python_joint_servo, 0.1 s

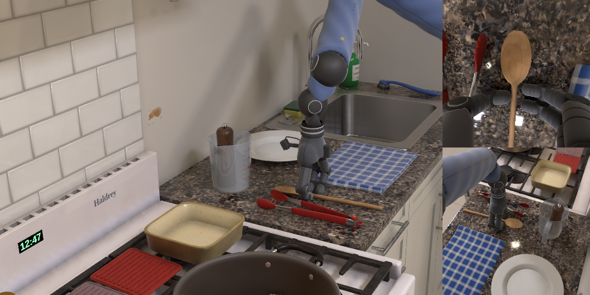R joints -23 129 1 108 -53 26 -59, 629 -632 1, 0 0 -100, -100 -7 0, 17, tips 0 -21 158, 15 19 159, -15 19 159. Torso joints 562. Camera 2146 58 789, -79 -50 -36, -53 85 -3
arm.servo_j([-0.404, 2.252, 0.016, 1.883, -0.932, 0.445, -1.024])
arm.gripper.move(0.017)
arm.move_thumb(0.000, -0.021, 0.158)
arm.move_index(0.015, 0.019, 0.159)
arm.move_middle(-0.015, 0.019, 0.159)
torso.move(0.562)

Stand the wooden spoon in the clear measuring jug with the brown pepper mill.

arm.servo_j([-0.408, 2.250, 0.016, 1.883, -0.931, 0.442, -1.024])
arm.gripper.move(0.012)
arm.move_thumb(0.000, -0.019, 0.159)
arm.move_index(0.015, 0.015, 0.160)
arm.move_middle(-0.015, 0.015, 0.160)
